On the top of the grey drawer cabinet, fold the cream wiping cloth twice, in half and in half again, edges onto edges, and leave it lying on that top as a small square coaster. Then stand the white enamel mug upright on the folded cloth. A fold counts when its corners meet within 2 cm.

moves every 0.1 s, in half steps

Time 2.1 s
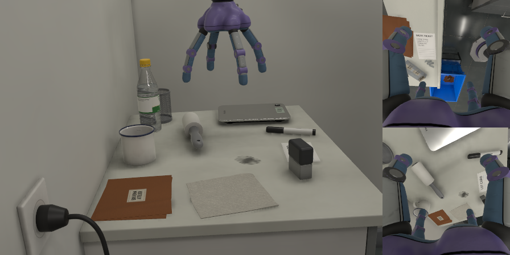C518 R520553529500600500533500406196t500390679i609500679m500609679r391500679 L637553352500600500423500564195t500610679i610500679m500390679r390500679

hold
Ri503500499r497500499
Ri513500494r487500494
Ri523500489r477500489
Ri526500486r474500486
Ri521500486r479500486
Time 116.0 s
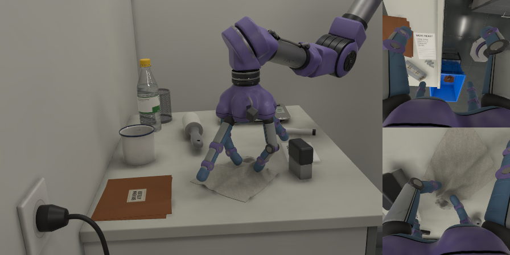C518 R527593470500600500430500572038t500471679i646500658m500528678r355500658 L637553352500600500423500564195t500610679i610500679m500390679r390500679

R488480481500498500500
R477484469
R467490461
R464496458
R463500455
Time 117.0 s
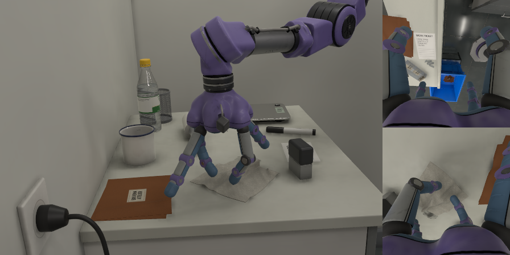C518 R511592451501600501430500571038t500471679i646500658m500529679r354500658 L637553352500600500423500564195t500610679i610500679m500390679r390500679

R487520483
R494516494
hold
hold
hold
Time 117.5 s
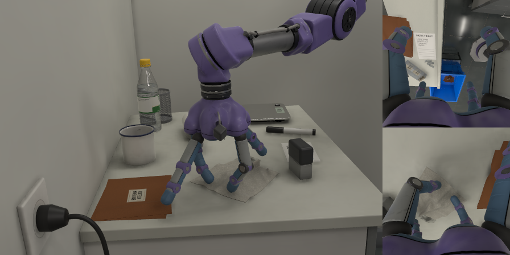C518 R510594450500600500430500571042t500469679i646500658m500531679r354500658 L637553352500600500423500564195t500610679i610500679m500390679r390500679

hold
R503502503
R506502508499500502500
R506504508
R502508505
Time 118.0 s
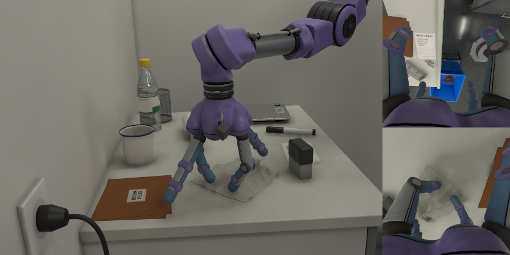C518 R511595451499600500430500571042t500469679i646500658m500531679r354500658 L637553352500600500423500564195t500610679i610500679m500390679r390500679

R502512501
R500512500
R500500500
Rm500501501
Rt500499501
hold
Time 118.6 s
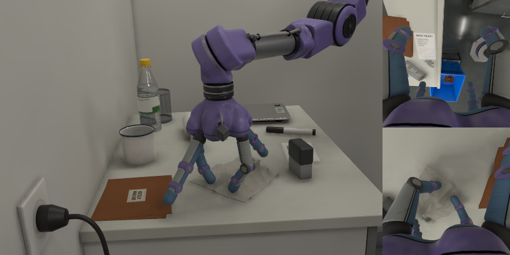C518 R511595451499600500430500571041t500470679i646500658m500530679r354500658 L637553352500600500423500564195t500610679i610500679m500390679r390500679

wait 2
Rt500505500m500495500
R500502500501498498500
R500504500t500505500m500495500
Rt500505500m500495500
R502504501t500505500m500495500
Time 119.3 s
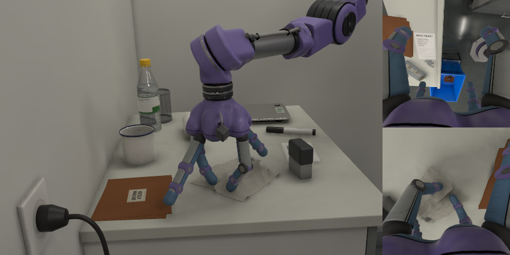C518 R511595451500600500429500571029t500476679i646500658m500524679r354500658 L637553352500600500423500564195t500610679i610500679m500390679r390500679

Rt500505500m500495500
Rt500505500m500496500
R500506500t500504500m500496500
Rt500504500m500496500
Rt500504501m500496501
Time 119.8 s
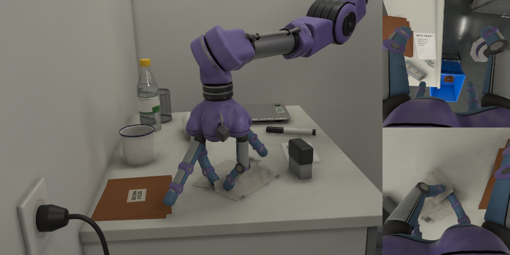C518 R511595451500600500429500571014t500484678i646500658m500517678r354500658 L637553352500600500423500564195t500610679i610500679m500390679r390500679

Rt500504501m500496501
Rt500504501m500496501
Rt500505500m500495500
Rt500505500m500495500
R501504503t500505500m500495500
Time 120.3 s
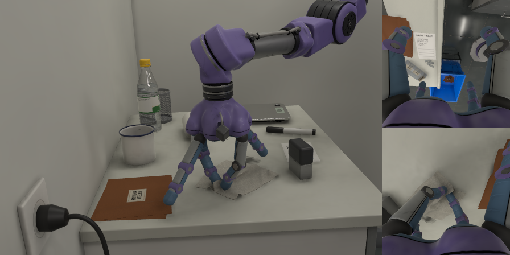C518 R511595450500600500429500571000t500491680i646500658m500511679r354500658 L637553352500600500423500564195t500610679i610500679m500390679r390500679

R501506503t500504497m500495497
Rt500510494i497500503m500487493r505500504
Rt500514492i492500506m500481489r508500506
Ri491500508r508500506
R502506501t500515492i492500506r508500506
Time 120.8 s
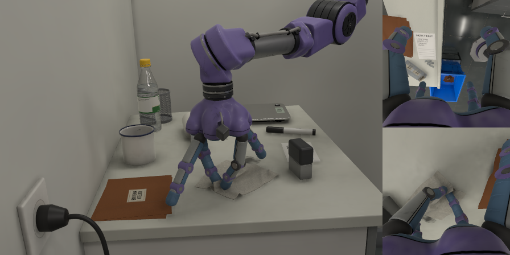C518 R511595451500600500429500571000t500491680i639500663m500511680r361500663 L637553352500600500423500564195t500610679i610500679m500390679r390500679

Ri492500506r508500506
Ri492500506r508500505
Ri492500505r508500505
Rt500514492i492500505r507500505
R501504503t500509494i499500500m500487492r501500501
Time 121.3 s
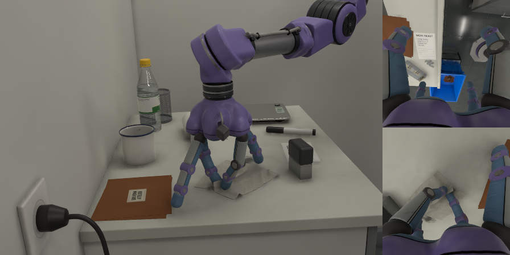C518 R511595450500600500429500571000t500491680i628500671m500511680r372500670 L637553352500600500423500564195t500610679i610500679m500390679r390500679

R501502503t500495497i511500493m500501496r490500493
R502500501t500482500i518500486m500513498r484500489
R500496500t500482500i516500488m500517500r485500489
R500490500t500487500r490500492
R500484500t500496499i508500493m500507501
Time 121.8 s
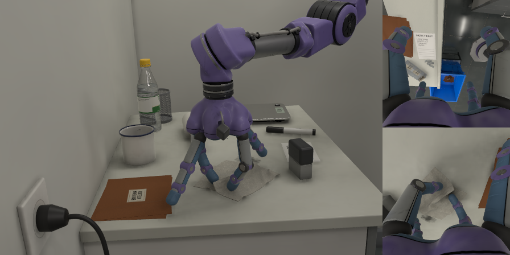C518 R511594451500600500429500571032t500474679i642500661m500524678r356500660 L637553352500600500423500564195t500610679i610500679m500390679r390500679

R504482506i505500496
R510482514500502500500t500501500
R515488522
R519494526
R522500527
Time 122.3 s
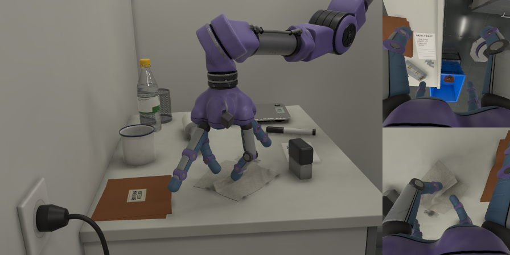C518 R514590455500600500430500571033t500474679i646500657m500526678r354500658 L637553352500600500423500564195t500610679i610500679m500390679r390500679

R522500527i499500500
R519506526
R515512522t500497500m500502500
R510518514i501500500
R504518506
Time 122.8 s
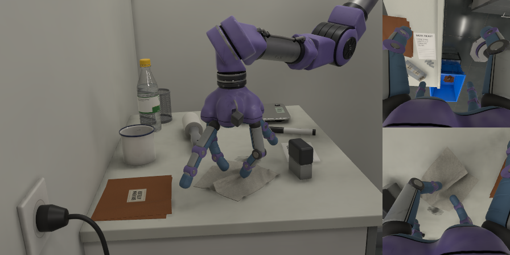C518 R518592461500600500430500571037t500472679i646500657m500528678r354500658 L637553352500600500423500564195t500610679i610500679m500390679r390500679

R500510500
hold
hold
R501502498
R499504497500496500500
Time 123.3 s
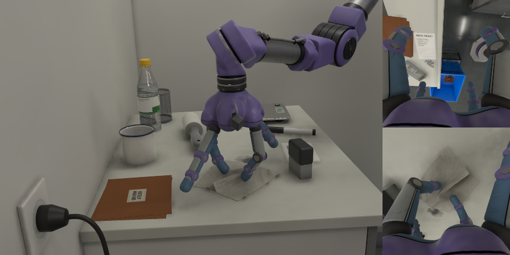C518 R518594460500600500430500571038t500471679i646500657m500528678r354500658 L637553352500600500423500564195t500610679i610500679m500390679r390500679

R499506497500494500500
R500508500
R500510500
R500512500
R500500500m500501501
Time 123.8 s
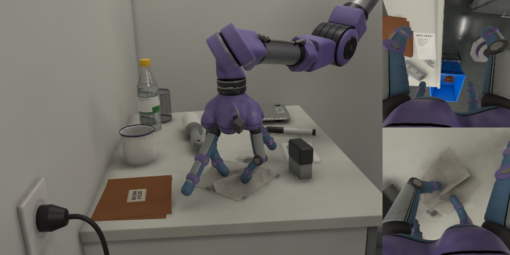C518 R518595460500600500428500569036t500472678i646500658m500527678r354500658 L637553352500600500423500564195t500610679i610500679m500390679r390500679

hold
Rt500500501
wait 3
Rt500505500m500495500
hold
R499504502t500505500m500495500
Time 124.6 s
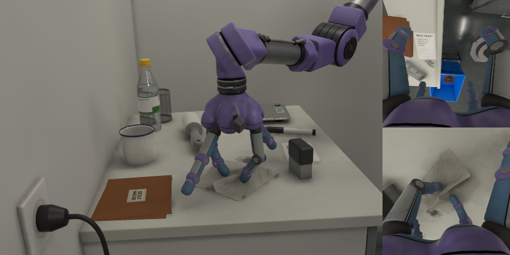C518 R518595460500600500428500569032t500474679i646500658m500526679r354500658 L637553352500600500423500564195t500610679i610500679m500390679r390500679

Rt500505500m500495500
Rt500505500m500495500
Rt500505500m500495500
Rt500505500m500495500
R500506500t500504500m500495500
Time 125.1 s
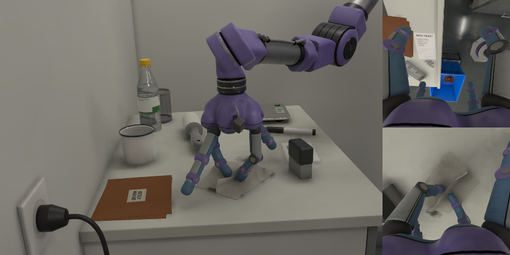C518 R518595460500600500428500569014t500484679i646500658m500517679r354500658 L637553352500600500423500564195t500610679i610500679m500390679r390500679

Rt500504500m500496500
R502504501t500504500m500496500
Rt500504501m500496501
Rt500504501m500496501
Rt500504500m500496500
